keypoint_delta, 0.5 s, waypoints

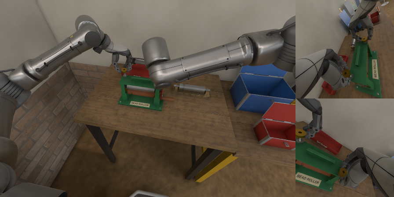R 49 404 468, 0 100 -1, 36 0 93, 27, tips 15 27 134, 26 70 135, 7 70 135, -11 44 71. L -118 388 550, 0 100 0, -89 0 -46, 24, tips 15 -29 134, 25 -69 135, 7 -69 135, -11 -64 132. Base. Head 9 47. Camera 572, 0 74 67, 100 0 0

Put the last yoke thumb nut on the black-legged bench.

R501500501526501515472501483t500513497i499494498m500495498r500500494 L501500500512499506486499493t500488497i499508498m500505499r500500500 B500500500
